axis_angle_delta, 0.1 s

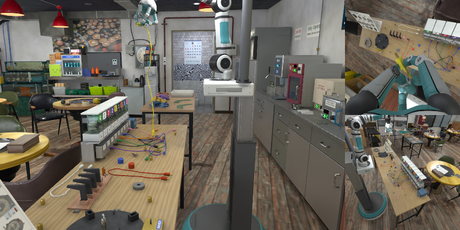R 512 272 1601, 31 41 -86, -53 -67 -52, 39, tips 0 28 100, 13 -2 144, 16 22 108, -16 22 109, -13 -2 144. Base. Camera 183 1751 1418, 10 -97 -21, -99 -11 -1

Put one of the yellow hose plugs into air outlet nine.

position: 1.4 -5.3 0.4; rotation: -0.10 0.02 -0.99 5.5; gripper: 3.9; index: -1.5 0.2 -0.9; middle: 0.0 0.0 0.0; ring: 0.0 0.0 0.0; little: 1.4 0.2 -0.9
base: 0.0 0.0 0.0
